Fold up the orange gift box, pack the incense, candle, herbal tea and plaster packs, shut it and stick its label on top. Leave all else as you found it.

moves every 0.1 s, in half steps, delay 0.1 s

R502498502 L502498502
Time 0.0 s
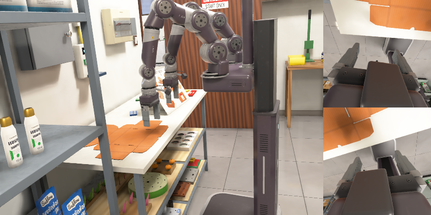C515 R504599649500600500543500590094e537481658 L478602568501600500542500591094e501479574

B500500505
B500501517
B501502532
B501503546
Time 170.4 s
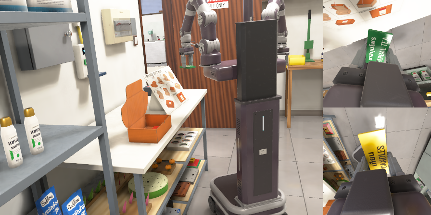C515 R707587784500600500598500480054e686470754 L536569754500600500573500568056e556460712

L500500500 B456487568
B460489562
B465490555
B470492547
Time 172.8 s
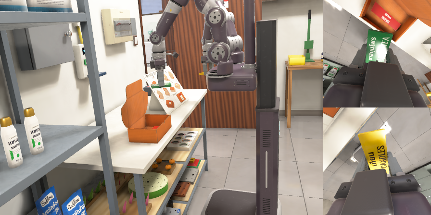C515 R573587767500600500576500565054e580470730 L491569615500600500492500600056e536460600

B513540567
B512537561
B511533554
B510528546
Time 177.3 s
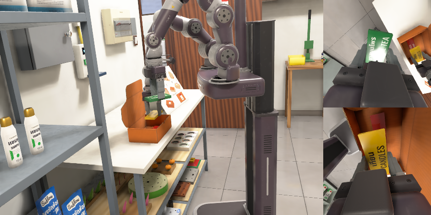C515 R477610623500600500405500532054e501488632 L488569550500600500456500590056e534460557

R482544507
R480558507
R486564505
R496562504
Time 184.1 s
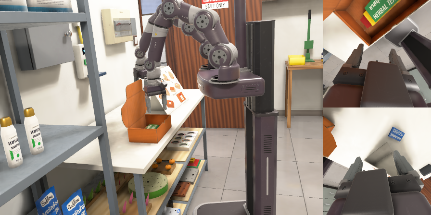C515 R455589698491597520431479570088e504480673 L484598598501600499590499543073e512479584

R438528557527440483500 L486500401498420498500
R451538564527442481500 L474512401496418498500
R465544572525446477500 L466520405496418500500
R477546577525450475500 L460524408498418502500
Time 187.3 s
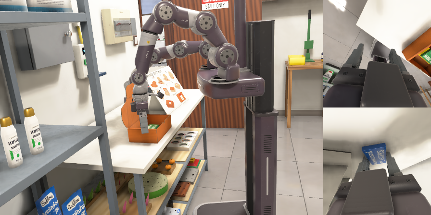C515 R436635730495587549401500489048e487538684 L469604550500600500487500599073e502485554

hold
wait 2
R502468498
R502436496
R503406484500498500500
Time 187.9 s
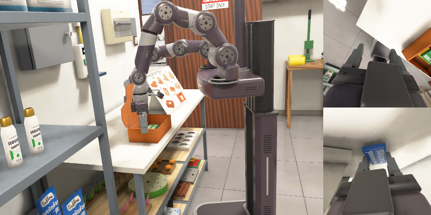C515 R436633730495587549401500489048e487535684 L469604550500600500487500599073e502485554

R509390470500496500500
R516388451500494498500
R523396437500494498500
R539406428500494498500
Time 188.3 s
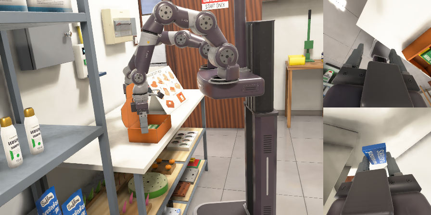C515 R438609722492586550401499485048e488512680 L470604550500600500487500599073e502485554

R557416427500494498500
R569422431498496498500
R577426435498496498500
R583426440500494498500
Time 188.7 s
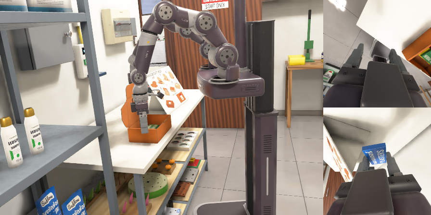C515 R450591707489586549402499480048e497489670 L469604550500600500487500599073e502485554

R588428446500494498500
R592426448498496498500
R590430452498496496500e581426470 Le500502500
R573444465
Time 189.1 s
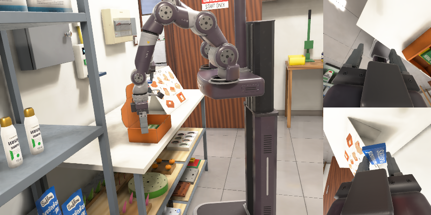C515 R469575695487586549403499476048e514471662 L469605550500600500487500599073e502485554

R551462478
R528482489
hold
hold
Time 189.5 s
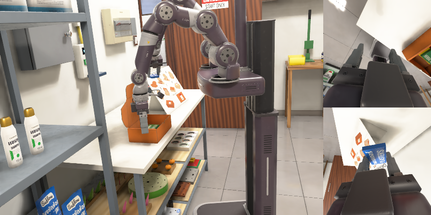C515 R478568691488587548403500475048e526462659 L470605550500600500487500599073e502485554

hold
B500501499
B496505491
B490513475
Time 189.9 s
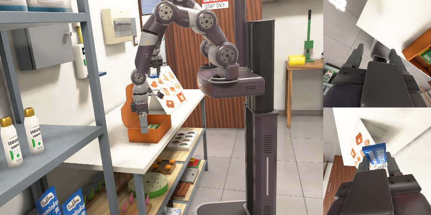C515 R479568691488587548403500476048e526462659 L469604550500600500487500599073e502485554

B483522459
B478529447
B476533439
B475535436
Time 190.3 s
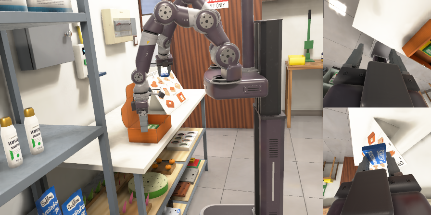C515 R499568693495587549401500489048e539462655 L470604555500600500501500600073e503485554

L498500500 B476533439
B480528448
B485521461
B491512477
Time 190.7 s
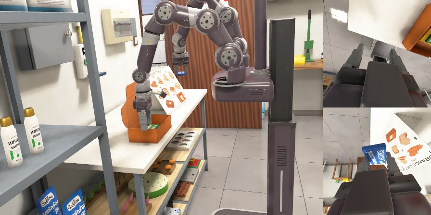C515 R523568690503587550400500506048e557462646 L472604559500600500518500598073e503485553

R500500504500500500500
hold
hold
hold
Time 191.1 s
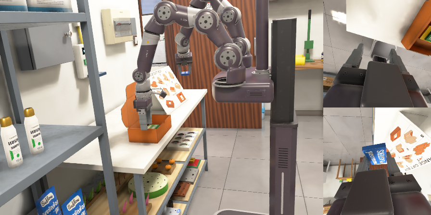C515 R526568690505587549400500509048e561462644 L472604560500600500520500598073e503485553

hold
hold
hold
hold
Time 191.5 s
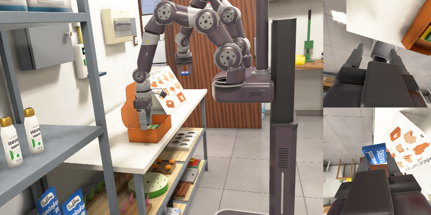C515 R526568690504587550400500509048e561462644 L472604560500600500520500598073e503485553

R491506488
R481516475498506502500
R470526461491530514500
R464532452483558527500
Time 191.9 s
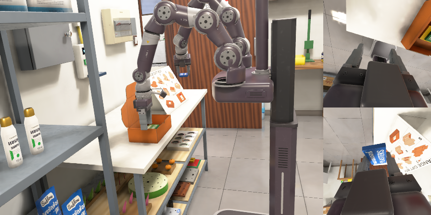C515 R523571686505588548401498514048e558463643 L472604560500600500520500598073e503485553

R460534448479576531500
R460536446479586531500
R461536444479592529500
R463536442479592527500
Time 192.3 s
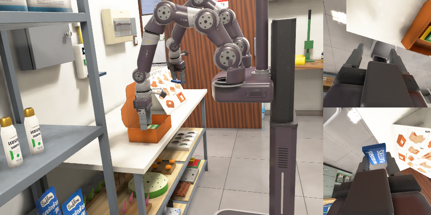C515 R514579675509595531428484568048e550468643 L472604560500600500520500598073e503485553

R461534442477594523500
R461534442477596519500
R459534440477596515500
R459534438474596511500
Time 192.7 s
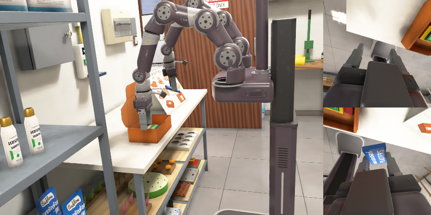C515 R506587662509599509493491599048e542474644 L472604560500600500520500598073e504485553

R461532440474598507500
R461530442472598503500
R459530440472596499500
R457530440472596497500
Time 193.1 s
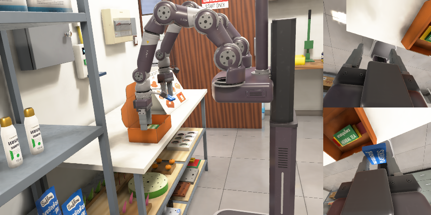C515 R497594648504599486562509578048e536481645 L472604560500600500520500598073e504485553

R459530440470596493500
R459528442467596487500
R459528442467594483500
R457530440467588483500
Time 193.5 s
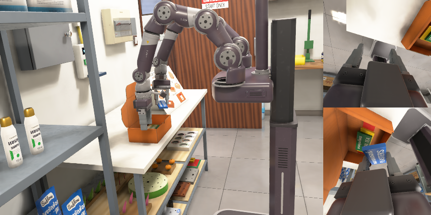C515 R487601635494593465598511515048e530489646 L472604560500600500520500598073e504485553

R457530442471568487500
R462528446478546491500
R470522457488524497500
R481514473496508500500
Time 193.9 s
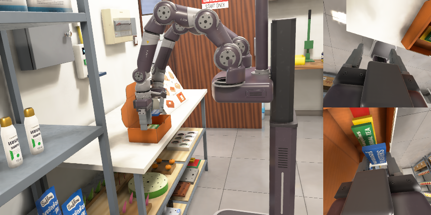C515 R479607624486587453596500471048e524498644 L472604560500600500520500598073e504485553

R491506486
hold
hold
hold
hold
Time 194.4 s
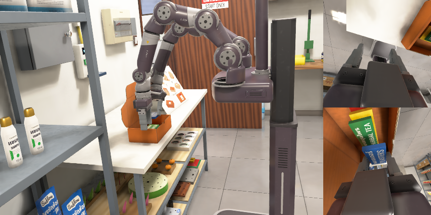C515 R476610620484586452595500468048e522501642 L472604560500600500520500598073e504485553

hold
R502498502
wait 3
R488518505
R474540509
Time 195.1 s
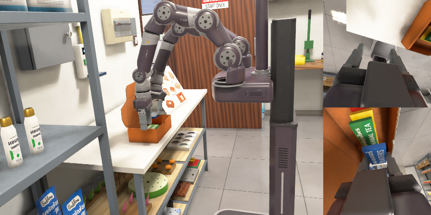C515 R476610620484586452595500468048e522501642 L472604560500600500520500598073e504485553

R480558507
R492562504
R500548502
R504530500500500502517
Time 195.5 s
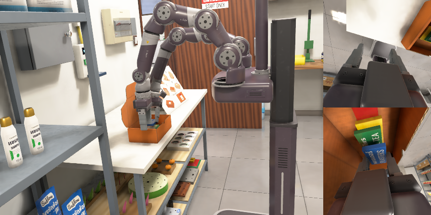C515 R472621621485586452595499468048e518513643 L471604560500600500520500598073e504485553

R504514500
hold
hold
hold
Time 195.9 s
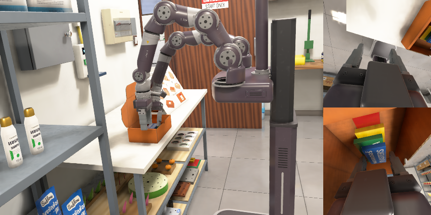C515 R472626621484586452595500469065e518517643 L472604560500600500520500598073e504485553

hold
R502492500 L492498506503502514500
R502488500 L483500513505506528500
R502486500 L481500515505506532500
R504488500 L481498513505506532500
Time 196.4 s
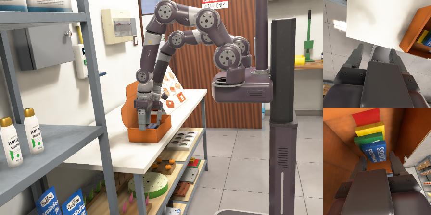C515 R472624621484586452595500468065e518516643 L469605562487599502523501597073e505485553

R502488500 L479496515507506532500
R502486500 L479498517507508532460
R504468500 L462502536510518536460
R506450502502500500500 L439504559514532541460
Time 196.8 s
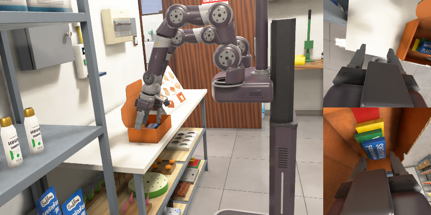C515 R472622621484586452595500469065e518513643 L464605565467594507527502596061e516489552

R512448505516482505500 L425506569518536543467
R520454509534458510482 L425506569524536539500
R534460510542446510500 L430506551519534525500
R545462514544444508500 L433508529511534512500e447544488
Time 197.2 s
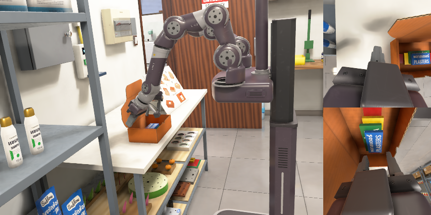C515 R475612623487591461598507483050e522502640 L449607579446579530550501587000e512500553

R549464518542446508500e511470477 L437508525504536504500e443538488
R549466522540446508500e525446471 L443506533500538502500e466518496
R547472530536448508500 L456504536500536502500
R544478536532450509500 L467500531500530500500
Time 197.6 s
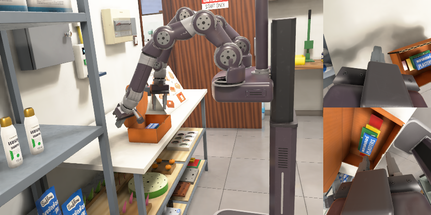C515 R485603627490599490594513532047e528488633 L434609587455575549574500568000e501508551

R532488537525464519500 L483498519500518500500
R518496539515482531500 L494496506500506502500
R512502538510488536500
R506510542515476533500e511514524 Le488494503
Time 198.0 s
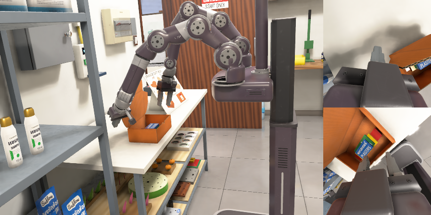C515 R491601636473596502581522554047e533482633 L430609591461575554581500559000e495511552

R498520552527462529500e499528526
R490528554537456524500
R486534549545456522500
R484540535551454520500
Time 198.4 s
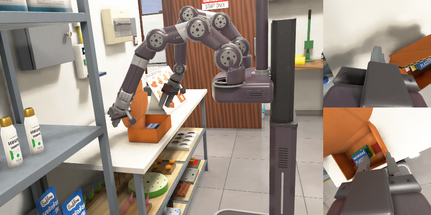C515 R489607646452587510556522579047e533487638 L430609591461574554581500559000e493510552

R483544523553454516500
R485544513534470510500
R488540507514490505500
R496542502
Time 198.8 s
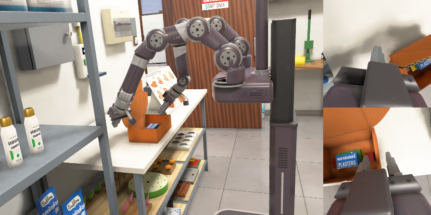C515 R485616651439577519532501595047e526501639 L430609591461574554581500559000e493510552

R502546500
R504544500
R504538500500500500460
R502522500500500500460
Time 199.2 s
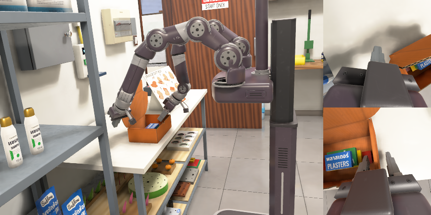C515 R485625651439577520532500595047e523511639 L430609591461574554581500559000e493510552

R502506500500500500460
R504498500500500500486
hold
hold
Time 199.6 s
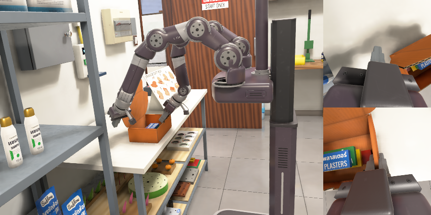C515 R485628651439577520532500595013e522514639 L430609591461574554581500559000e493510552

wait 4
L504498502
hold
hold
hold
L524500505
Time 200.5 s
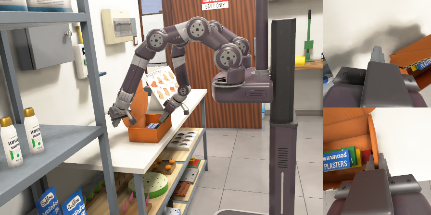C515 R485628651439577520532500595013e522514639 L430609591461574554581500559000e494510552

L546500508500496500500
L554500506500486500500
L554502506500476500500
L555504512500466500500
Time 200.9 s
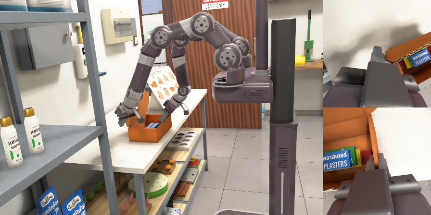C515 R485628651439577521533500594013e522514639 L439609592456574551576500565000e499508553

L553504518500462500500
L547504528500476500500
L537502532500494500500
L521500523
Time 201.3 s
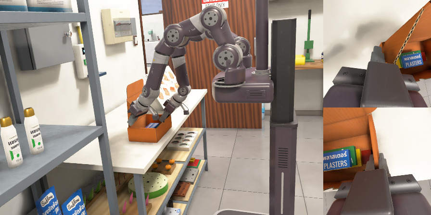C515 R485628651440577521533500594013e522514638 L448610595447574541561500579000e512507558

L508498510500502498500
L502498502
hold
L502496502500504502500
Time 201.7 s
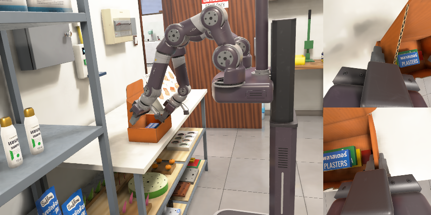C515 R485628651439577521533500594013e522514638 L451611598448575541562500579000e513507560

L506484506502528504500
L512474509506556506500
L512474509508568506500
L506476510510568504516
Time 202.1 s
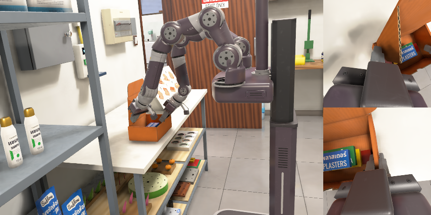C515 R485628651439577519532502595014e522514639 L452607599459572556581500559000e509505557

R500500500 L496480510512568503500
L491482512514570503531
L483484519516568503500
L481486527516566501530
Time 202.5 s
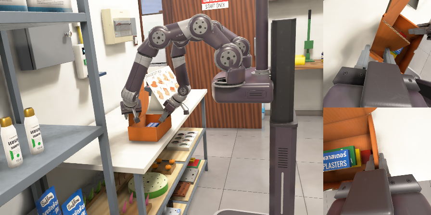C515 R485628651439577520532501595013e522514639 L450603602492564576599500510040e496508551

L490486534516560507500
L502488542519552511487
L510492546514530509500
L514496541506510506460
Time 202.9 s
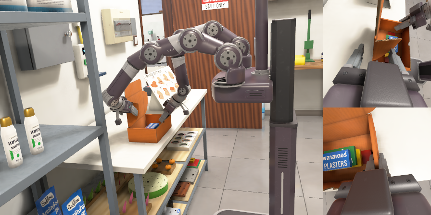C515 R485628651440577521533500594013e522514638 L448601609524556580595506468057e487522553

L509494526502500502460
L506496510500498500470
L502498502
hold
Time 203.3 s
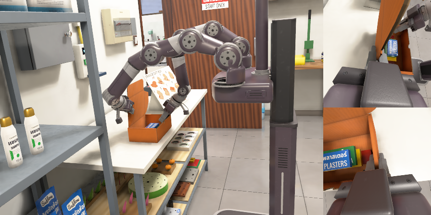C515 R485628651439577520532500595013e522514639 L450600614525555580594507466010e487524556

hold
hold
hold
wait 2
R502498498500500500534 L498496500502494502540
